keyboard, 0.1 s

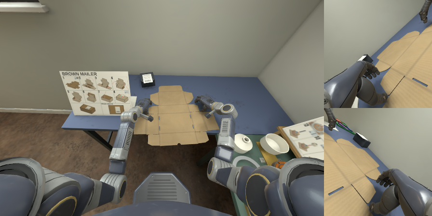R 269 624 495, -15 93 34, -40 -37 84, 58, tips 13 9 124, 21 82 125, 4 82 125, -12 83 122, -27 85 109. L -98 625 473, 12 92 36, -29 38 -88, 55, tips 17 -12 124, 21 -82 126, 4 -82 125, -12 -83 122, -28 -85 109. Base. Head 0 53. Camera 1433, 0 80 61, 100 0 0

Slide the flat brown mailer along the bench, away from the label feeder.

R> a5 s2 z4 thumb 1 1 0 L> a5 s2 z10
